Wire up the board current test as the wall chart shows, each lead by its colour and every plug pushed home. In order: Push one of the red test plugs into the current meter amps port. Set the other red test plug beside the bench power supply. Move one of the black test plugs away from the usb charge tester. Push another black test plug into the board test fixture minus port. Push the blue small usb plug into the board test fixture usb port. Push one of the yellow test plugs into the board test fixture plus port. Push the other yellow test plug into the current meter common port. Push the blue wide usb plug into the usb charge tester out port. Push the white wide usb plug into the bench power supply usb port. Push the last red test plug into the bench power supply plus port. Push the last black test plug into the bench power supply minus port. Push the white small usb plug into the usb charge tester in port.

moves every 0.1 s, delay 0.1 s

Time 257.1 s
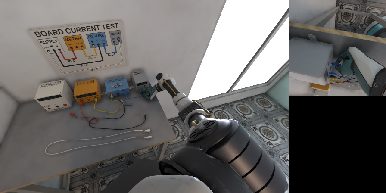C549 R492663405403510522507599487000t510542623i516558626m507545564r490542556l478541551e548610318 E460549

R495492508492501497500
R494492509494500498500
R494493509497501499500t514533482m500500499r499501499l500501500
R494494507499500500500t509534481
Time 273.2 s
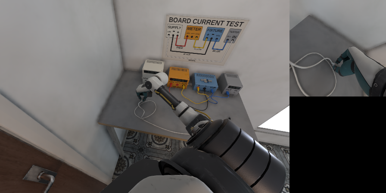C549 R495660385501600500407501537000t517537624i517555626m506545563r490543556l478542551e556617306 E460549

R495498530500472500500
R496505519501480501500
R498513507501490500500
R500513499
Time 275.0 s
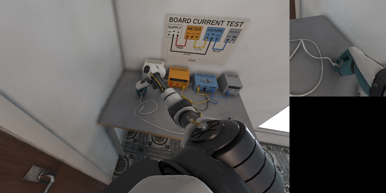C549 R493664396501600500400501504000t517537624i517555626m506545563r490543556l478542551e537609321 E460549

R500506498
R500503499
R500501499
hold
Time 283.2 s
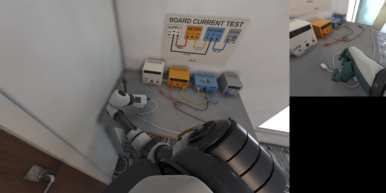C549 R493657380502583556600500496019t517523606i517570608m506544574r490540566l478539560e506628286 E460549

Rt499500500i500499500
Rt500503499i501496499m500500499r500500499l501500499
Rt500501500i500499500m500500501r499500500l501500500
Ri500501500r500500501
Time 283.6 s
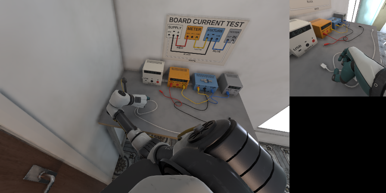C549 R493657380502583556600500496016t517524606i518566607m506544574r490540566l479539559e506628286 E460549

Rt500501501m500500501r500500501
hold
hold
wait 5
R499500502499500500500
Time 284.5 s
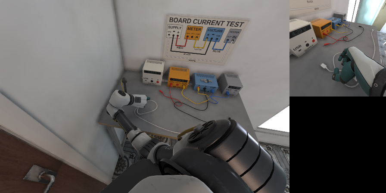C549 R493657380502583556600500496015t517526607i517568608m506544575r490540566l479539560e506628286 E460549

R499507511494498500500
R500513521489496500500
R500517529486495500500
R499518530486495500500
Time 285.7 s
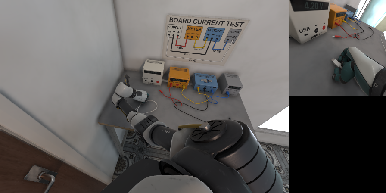C549 R493673395498595533600500505015t517526606i517568608m506544575r490540566l479539560e502617306 E460549

hold
R500498498500505500500t500499500
R499497498501510499500
R499497498502513499500
R499497499502514500500
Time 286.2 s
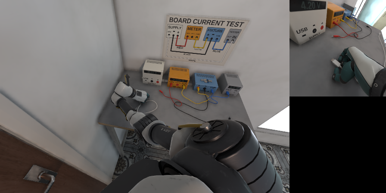C549 R493672395501594533600500498016t517525606i517568608m506544575r490540566l479539560e500615308 E460549

R499497498501514500500
R499497499501513500500
R500500498501508500500
R500501499
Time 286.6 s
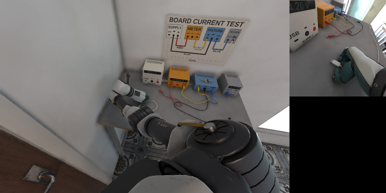C549 R493672395507594534598500479016t517525606i517568608m506544575r490540566l479539560e495608313 E460549

R501501498
hold
Rt500500501
hold
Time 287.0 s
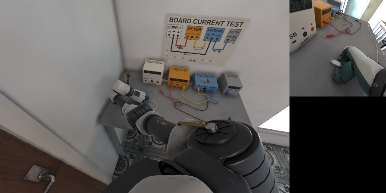C549 R493673395508594535597500476015t517526606i517568607m506544575r490540566l479539560e495607314 E460549

hold
Rt500505501i500495501
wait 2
Ri501495500
Ri501495500
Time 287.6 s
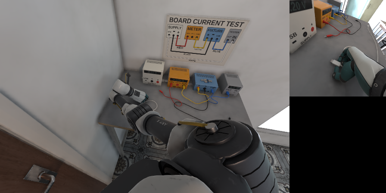C549 R493672395508593535597500476009t518530607i518563608m506544575r490540566l479539560e495607314 E460549

Rt500498500i501495500
Rt499497500i500495500
Rt500502499i500497499m500500499r500500499
Rt501507498i501495497m500500497r500500497l500500498
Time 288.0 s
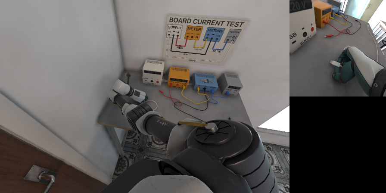C549 R493673395508594534597500476007t517529606i518558608m506544575r490540566l479539560e494607314 E460549

Rt501512496i502492495l500500497
R499498498t501511496i502491495m500500497r500500497
R500495498m500500497r500500497l501500497
R503486498500500500500t500508496m500500497r500500497
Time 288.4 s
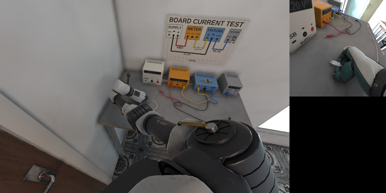C549 R493673395508594534597500476004t518532606i519558608m506544571r490540563l479539557e495607314 E460549

R507475496501501500500t500505498i500493497m500500497r500500497l501501498
R519471491501503500500t500504498i500494497m500500497r500500497l500500498
R535477485502506501500t500505498i500493497m500500497l500500498
R547484481502507501500t500506497i501492496m500500497r500501497l500500498
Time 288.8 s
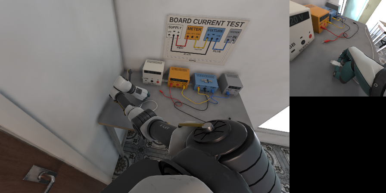C549 R498664393509593535596501474004t518533606i518559608m507544567r490540560l479540554e500612310 E460549

R549487481503508501500t501507496i502491495m500500497l500501498
R541489484502507500500t501508496i502490495
R530491488501505500500t501509495i502489494m500501498r500501499l500501499
R518494492501503500500t501510495l500501499
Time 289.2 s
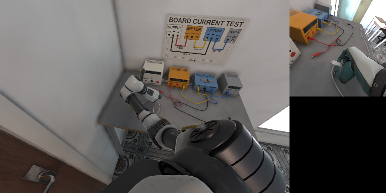C549 R516659386511592537593503464004t518533606i518559609m507544564r490541557l479540552e515622304 E460549

Rt501507497i502491496r499501499
R502498498t500504498i501494497r499501499l500501499
Rr499501499
hold
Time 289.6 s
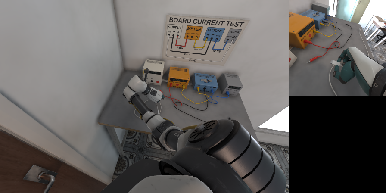C549 R520659385512592538593504463004t518533606i518559609m507545563r490542556l478542551e520624303 E460549

Rr500501500
B503498503
B512492509
B524485518
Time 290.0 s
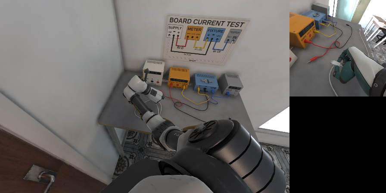C549 R520658385512592538593504463004t518533606i518559609m507545563r490543556l478542551e520624304 E460549

B533479525
B537476528
B536476528
B532479524
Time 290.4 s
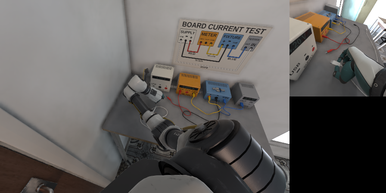C549 R520659385512592537593503463004t518533606i518559609m507545563r490543556l478542551e521623301 E460549

B522486517
B510494508
hold
hold
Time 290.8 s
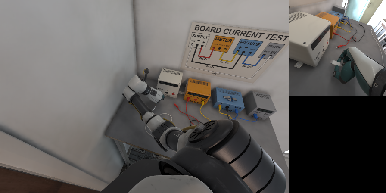C549 R520659383512592537593503463004t518533606i518559609m507545563r490543556l478542551e521624300 E460549

hold
hold
hold
hold
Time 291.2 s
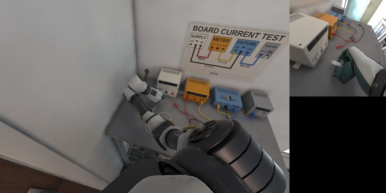C549 R520659385512592537593503463004t518533606i518559609m507545563r490543556l478542551e520624304 E460549

hold
R499497497
hold
hold
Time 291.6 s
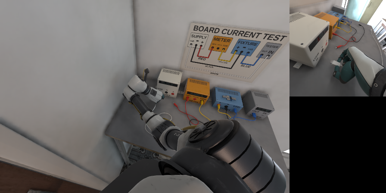C549 R520659385512592537593503463004t518533606i518559609m507545563r490543556l478542551e520624303 E460549

hold
R499501505504500500500
R498502509508500499500
R500498510507500496500
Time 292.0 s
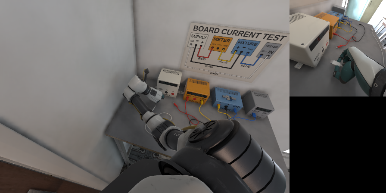C549 R519659386512591541593505463004t518533606i518559609m507545563r490543556l478542551e520624303 E460549

R503494507503500495500
R504497501496500496500
R504505494491500499500
R503511493491500501500
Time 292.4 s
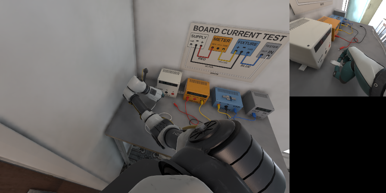C549 R521659388517590541593499463004t518533606i518559609m507545563r490543556l478542551e519623304 E460549

R501512495494500502500
R500508497
R499502498499500501500
hold
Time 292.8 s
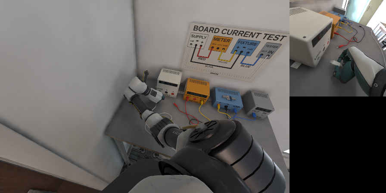C549 R521664387515593534593499463004t518533606i518559609m507545563r490543556l478542551e518622305 E460549

hold
hold
R501498501t500506497i502491495l500500501
R501499502t500507497
R501499502
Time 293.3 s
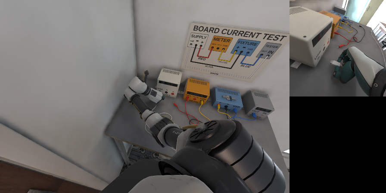C549 R521664387515593533593499463004t518533606i518559609m507545563r490543556l478542551e518622306 E460549

R501499502l501500500
R501498502
R500499502t501507497
hold
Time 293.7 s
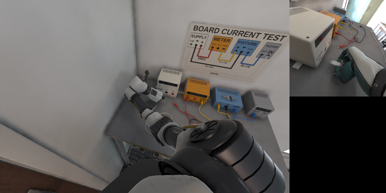C549 R522664389515593533593499463004t517533606i519559609m507545563r490543556l478542551e518621307 E460549

R500498500
hold
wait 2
R502498507500502500500t501506497
R505498516500503500500t501505498i501492496
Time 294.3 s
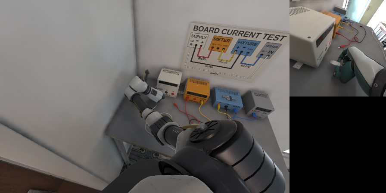C549 R522664389515593533593499463004t517533606i519559609m507545563r490543556l478542551e518621307 E460549

R506498518i501493496
R505499513t501504498
R503498508
R502497505i501494497
